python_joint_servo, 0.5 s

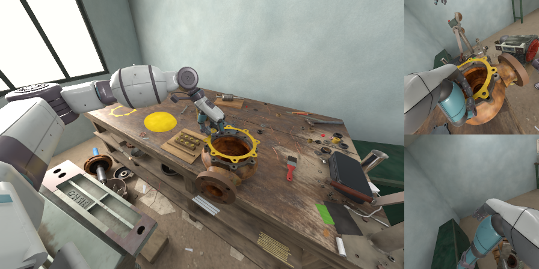R joints 20 124 22 121 -120 93 -10, 671 -525 540, 81 -26 -52, -30 -95 0, 119, tips 21 -14 152, 30 130 154, 6 130 155. L joints 111 69 -80 109 115 -66 -45, 636 264 197, -1 -2 -100, -16 99 -2, 0, tips 24 -45 133, 28 -68 136, 9 -55 81. Torso joints 425. Base. Head 32 38. Camera 214 46 570, 67 42 -61, 53 -85 0
right.servo_j([0.348, 2.170, 0.383, 2.109, -2.091, 1.619, -0.176])
right.gripper.move(0.119)
right.move_thumb(0.021, -0.014, 0.152)
right.move_index(0.030, 0.130, 0.154)
right.move_middle(0.006, 0.130, 0.155)
left.servo_j([1.945, 1.200, -1.403, 1.909, 2.013, -1.146, -0.789])
left.gripper.move(0.000)
left.move_thumb(0.024, -0.045, 0.133)
left.move_index(0.028, -0.068, 0.136)
left.move_middle(0.009, -0.055, 0.081)
torso.move(0.425)
base.move(0.000, 0.000, 0.000)
head.move(0.564, 0.661)

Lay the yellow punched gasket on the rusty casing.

left.servo_j([1.904, 1.216, -1.410, 1.928, 1.981, -1.084, -0.771])
left.move_thumb(0.025, -0.047, 0.133)
left.move_index(0.028, -0.064, 0.133)
